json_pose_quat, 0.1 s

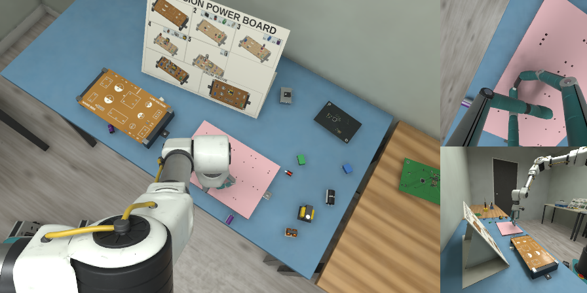R 249 -694 32, 0 0 -100, 82 -57 0, 46, tips 0 53 154, 16 9 200, -15 8 200. Base. Camera 24 -688 983, 34 -3 -94, -1 -100 3
{"arm": {"position": [0.249, -0.694, 0.032], "rotation": [0.000, 0.885, 0.465, -0.001], "gripper": 0.046, "thumb": [0.000, 0.053, 0.154], "index": [0.016, 0.009, 0.200], "middle": [-0.015, 0.008, 0.200]}, "base": [0.000, 0.000, 0.000]}

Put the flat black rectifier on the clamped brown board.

{"arm": {"position": [0.249, -0.693, 0.044], "gripper": 0.031, "thumb": [0.000, 0.054, 0.154], "index": [0.008, 0.008, 0.199], "middle": [-0.008, 0.007, 0.198]}}
